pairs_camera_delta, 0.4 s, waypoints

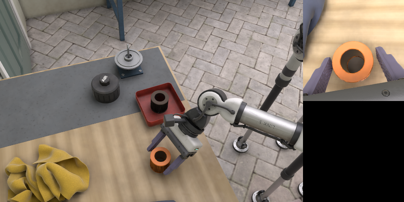R 23 164 799, -59 72 36, -55 -68 48, 74. Camera 1575, 3 -59 -80

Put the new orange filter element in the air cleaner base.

position x=-2 y=+6 z=+6 rotation rx=-0.1 ry=+0.0 rz=+0.0 grip=-5
